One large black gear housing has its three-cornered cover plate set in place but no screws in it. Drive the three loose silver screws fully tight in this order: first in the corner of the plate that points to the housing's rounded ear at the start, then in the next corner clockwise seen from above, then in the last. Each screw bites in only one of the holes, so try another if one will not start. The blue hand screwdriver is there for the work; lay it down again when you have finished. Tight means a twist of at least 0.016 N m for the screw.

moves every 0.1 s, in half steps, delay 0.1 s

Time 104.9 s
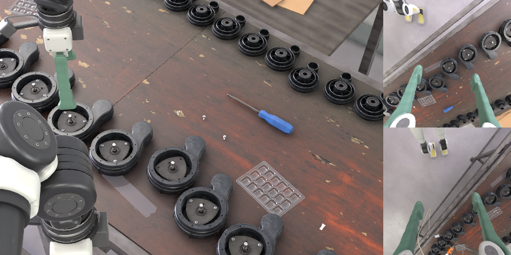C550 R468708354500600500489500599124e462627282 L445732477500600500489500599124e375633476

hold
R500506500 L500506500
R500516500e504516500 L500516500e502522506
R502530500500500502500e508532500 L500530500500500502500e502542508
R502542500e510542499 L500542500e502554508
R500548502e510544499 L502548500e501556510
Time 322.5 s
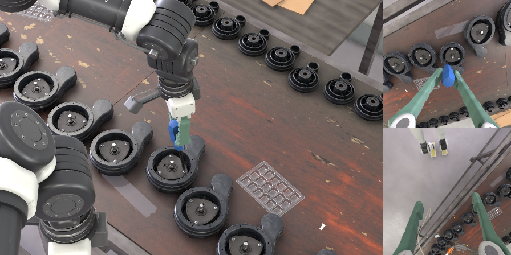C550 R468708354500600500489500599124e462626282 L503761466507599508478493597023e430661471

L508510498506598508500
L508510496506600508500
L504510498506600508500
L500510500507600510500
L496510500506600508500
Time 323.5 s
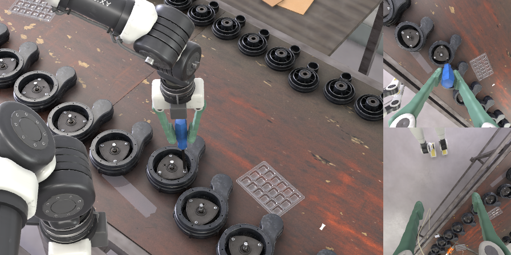C550 R468708354500600500489500599124e462626282 L504761465506599508599495490023e433650465

L496510504506602508500
L498510504506602508500
L498510506506604508500
L498510506507604510500
L498510506507604510500e507486484
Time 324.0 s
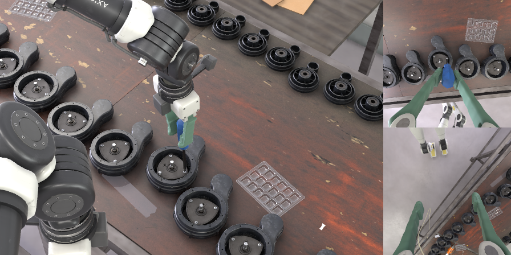C550 R468708354500600500489500599124e462626282 L503761466507599508548504412023e434644460

L500510504509604510500e509486481
L500510506508604508500
L500508506506604508500
L500508506507600510500e507494488
L500508504507594510500e508504496
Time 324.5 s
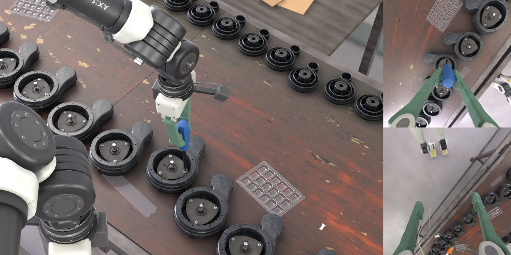C550 R468708354500600500489500599124e462626282 L503761467507599508454510412023e436639455

L502508506506592508500e504504500
L502508506506592508500e500504502
L502508504506592508500e502506502
L504508502506592506500e502506502
L504508502506592506500e502504502
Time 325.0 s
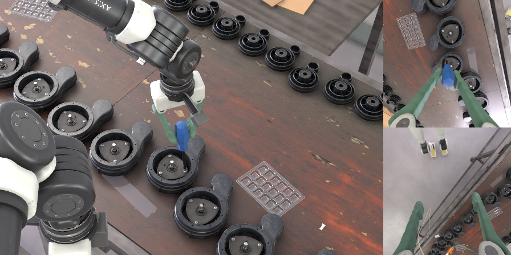C550 R468708354500600500489500599124e462626282 L504761467506599508401507488023e436639454

L502502502504568506500e498504504
L502492502502530502500
L500488502500482498500e487508519
L498490500496434494500e486518529
L494498500494406492500e489522527
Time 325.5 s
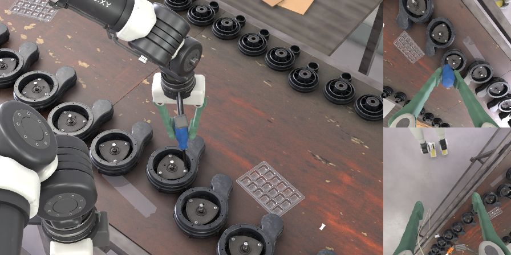C550 R469708354500600500489500599124e462626282 L504760467507599508400506504023e435640456

L496500500494400492500
L498500498494400492500
L498500496494400492500
L498500498494400492500e495524518
L498500498494400492500
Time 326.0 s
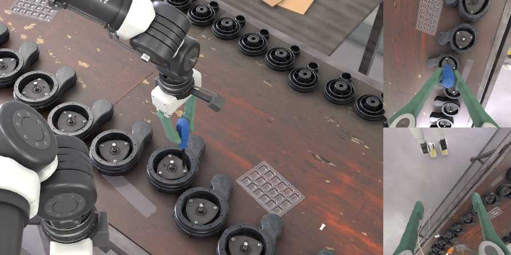C550 R469708354500600500489500599124e462626282 L503760467506599508448510415023e432647463

L498502498494402492500
L500500496496404492500
L500500496496404492500
L502500494494404492500e499522512
L502500496494404492500
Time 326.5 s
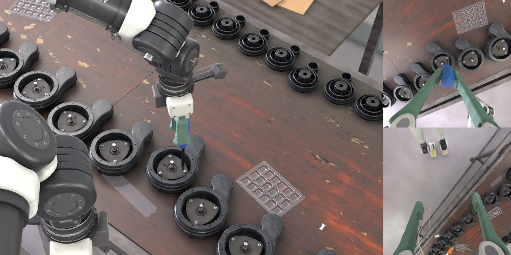C550 R468708354500600500489500599124e462626282 L503760466506599509530507405023e431651466

L502500498494404492500
L502500498496406492500
L502500498496412494500
L504500498496416492500
L504500500496412492500
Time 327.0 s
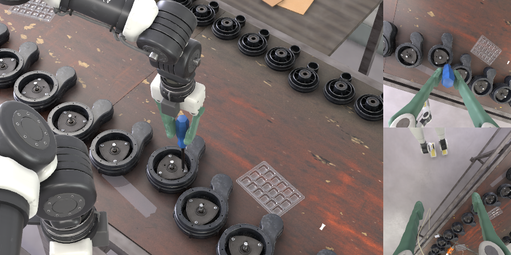C550 R468708354500600500489500599124e462626282 L504760465506599509595497470023e432656468

L502500500494408492500
L504500500494404492500
L504500500496404492500
L504498500496404492500e504520504
L502498502496404492500
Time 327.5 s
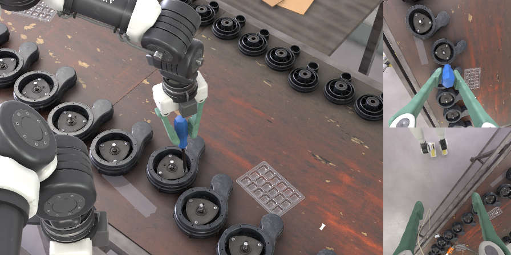C550 R468708354500600500489500599124e462626282 L505760465505599509587491549023e433659469

L500500504496404492500
L502500502496404492500
L500500502496404492500
L502498502495404490500e498516506
L500500504495402490500
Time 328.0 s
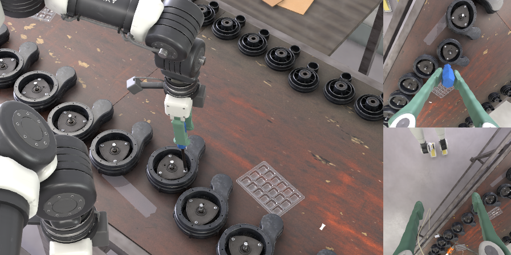C550 R468708354500600500489500599124e462626282 L506759466505599510503490599023e433664470

L498500504494402492500
L498498504494404492500
L498500502496404492500e498514506
L498500502498420492500
L500500500498456496500
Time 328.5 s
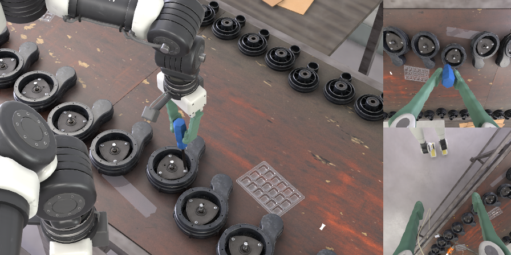C550 R468708354500600500489500599124e462626282 L505760467505599509425498566023e432667471

L500500500
hold
hold
L500502500
L498506500
L498510500e498496502
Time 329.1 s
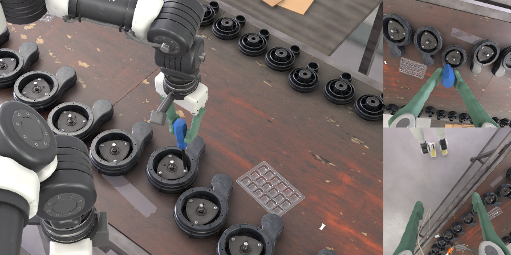C550 R468708354500600500489500599124e462626282 L505760467505599509421498561023e432667471

L500510500e502492496
hold
hold
hold
L500504500500500500500
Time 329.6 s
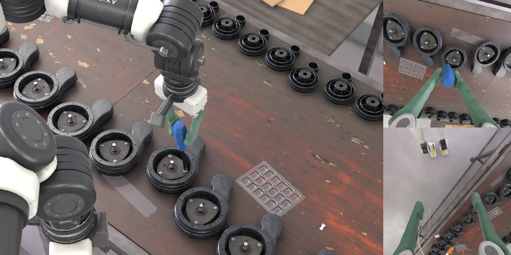C550 R468708354500600500489500599124e462626282 L505761467505599509421498561023e433666471

hold
L500504500500502500500
L500506502500510500500e498490498
L500508502500524502500e502484494
L500508502502552506500
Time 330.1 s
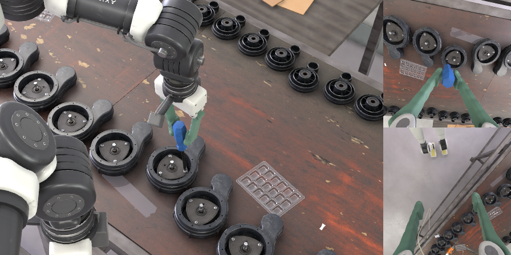C550 R468708354500600500489500599124e462626282 L505761467505599509424498565023e432665471

L502508502504580508500
L502508502504594508500
L502508502504598508500
L502508500507600510500
L502508500507600510500
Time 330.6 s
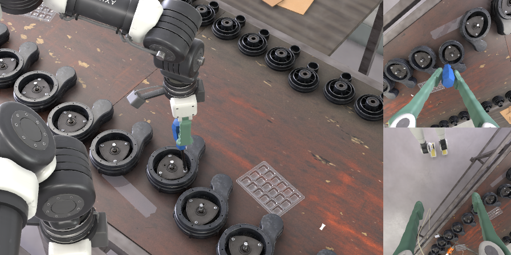C550 R468708354500600500489500599124e462626282 L505761467505599509503491600023e434659468

L502508502505600510500e502492496
L502508502504594508500e500500500
L502508502504586508500e500496498
L502508500504584508500e502494496
L502508500504592508500e502488494
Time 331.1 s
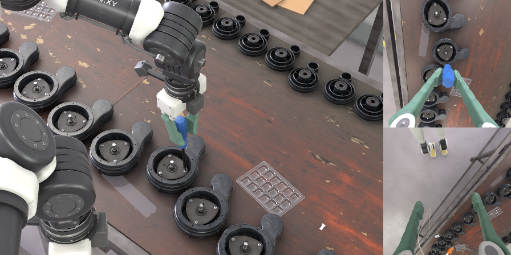C550 R468708354500600500489500599124e462626282 L505761467505599509573490568023e434657467

L502508500504598508500
L500508500504600508500
L500508500504600508500
L500508502504602508500
L502508500505604510500
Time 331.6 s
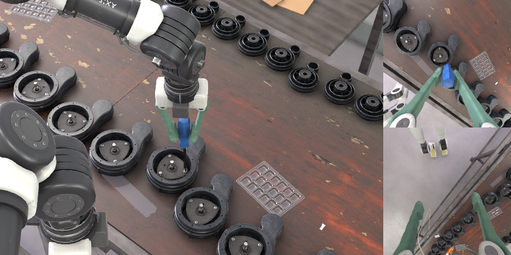C550 R468708354500600500489500599124e462626282 L505761466505599509598497482023e435652464

L502508500507604510500
L500508500506604508500e505486488
L498508500504604508500
L498508502505604510500
L500508502505606510500
